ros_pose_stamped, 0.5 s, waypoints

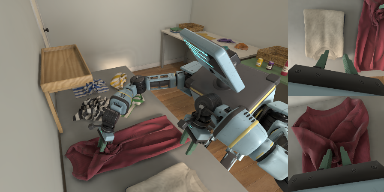R 703 -260 845, 40 -2 -92, -4 -100 1, 26. L 456 105 1061, 24 -8 -97, -31 -95 0, 45. Base. Camera 845 396 1611, -45 -70 -56, -84 54 0
right_pose: {position: {x: 0.7027, y: -0.2600, z: 0.8455}, orientation: {x: 0.979, y: -0.017, z: 0.204, w: 0.007}}
right_gripper: {position: 0.0262}
left_pose: {position: {x: 0.4562, y: 0.1053, z: 1.0609}, orientation: {x: 0.979, y: -0.156, z: 0.127, w: 0.020}}
left_gripper: {position: 0.0447}
base: {forward: 0.0000, left: 0.0000, turn_left: 0.000}

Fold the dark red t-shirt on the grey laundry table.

right_pose: {position: {x: 0.6789, y: -0.2978, z: 0.8489}, orientation: {x: 0.979, y: -0.018, z: 0.203, w: 0.006}}
left_pose: {position: {x: 0.4561, y: 0.1052, z: 1.0610}, orientation: {x: 0.979, y: -0.156, z: 0.127, w: 0.019}}
base: {forward: 0.0000, left: -0.0002, turn_left: 0.000}
